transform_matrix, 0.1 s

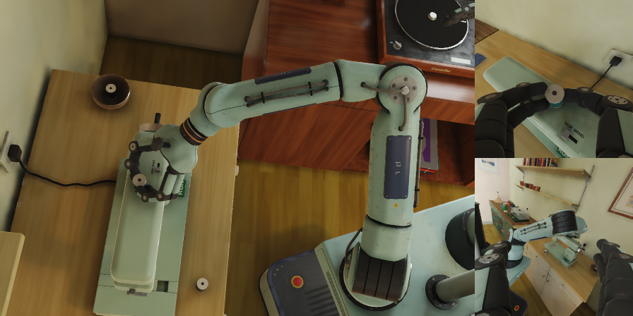R 405 -67 592, -31 92 -21, 91 36 19, 152, tips 0 -92 177, 15 90 178, -15 90 178. L 406 676 303, -20 70 -68, 97 26 -2, 21, tips 0 24 158, 15 -19 159, -15 -19 160. Camera -8 758 1429, 34 -26 -91, -32 -94 15
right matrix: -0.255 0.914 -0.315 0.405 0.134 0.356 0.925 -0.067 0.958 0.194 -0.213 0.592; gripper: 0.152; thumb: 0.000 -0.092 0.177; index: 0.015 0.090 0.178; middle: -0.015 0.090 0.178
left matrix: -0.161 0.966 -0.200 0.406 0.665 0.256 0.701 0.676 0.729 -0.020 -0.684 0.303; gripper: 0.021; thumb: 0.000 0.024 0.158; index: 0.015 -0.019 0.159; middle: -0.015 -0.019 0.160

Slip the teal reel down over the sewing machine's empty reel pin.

right matrix: -0.255 0.914 -0.315 0.405 0.135 0.356 0.925 -0.068 0.958 0.193 -0.214 0.592
left matrix: -0.161 0.967 -0.199 0.406 0.665 0.256 0.701 0.676 0.729 -0.020 -0.684 0.302; gripper: 0.006; thumb: 0.000 0.018 0.156; index: 0.015 -0.014 0.158; middle: -0.015 -0.012 0.157
